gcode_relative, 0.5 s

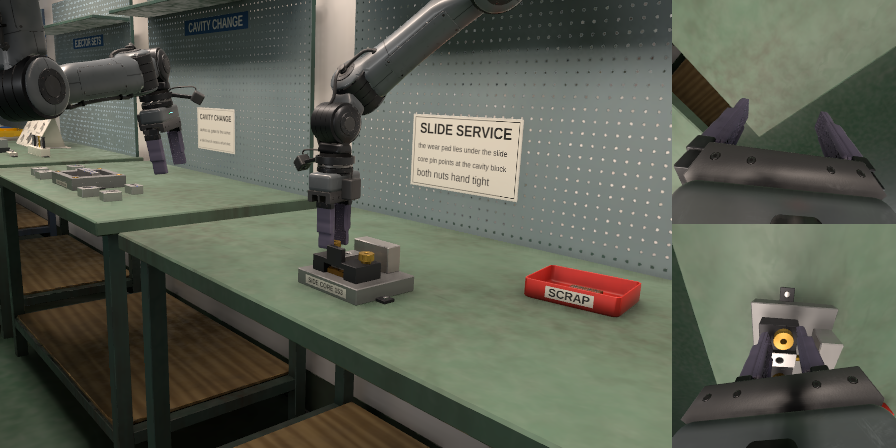R 235 -244 80, 0 0 -100, 92 -40 0, 36. L 426 164 180, 11 -14 -98, -99 -6 -10, 94. Base. Camera -834 -458 336, 96 19 -20, 20 -98 2

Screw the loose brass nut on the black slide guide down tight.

T1 G91 G1 X0.4 Y0.3 Z0.3 A0.0 B0.1 C-1.5 S0.0
